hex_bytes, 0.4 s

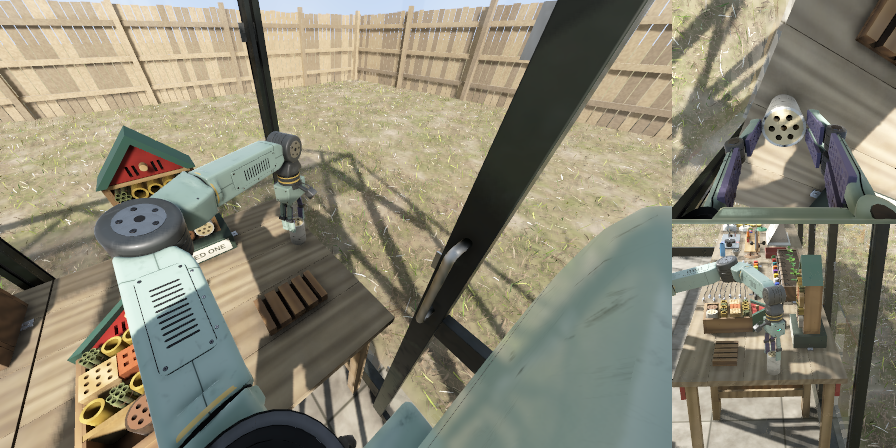R -134 470 571, 0 100 0, -45 0 -89, 56. Base. Camera 562, 0 65 76, 100 0 0

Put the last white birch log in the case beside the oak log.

7FB80080280080080099D800800800
